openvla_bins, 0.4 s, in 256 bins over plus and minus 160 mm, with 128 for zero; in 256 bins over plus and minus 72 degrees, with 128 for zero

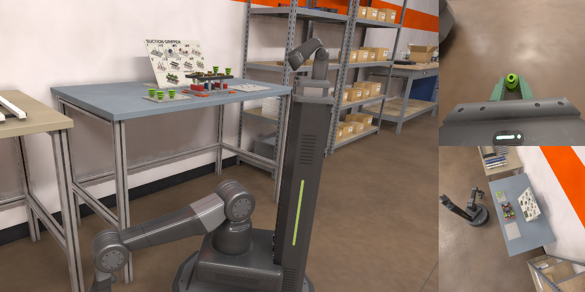R -338 820 1040, 63 75 -19, -55 25 -80, 29. Base. Camera 1153, 5 -94 -33

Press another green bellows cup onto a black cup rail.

129 110 122 128 128 128 55 128 128 128
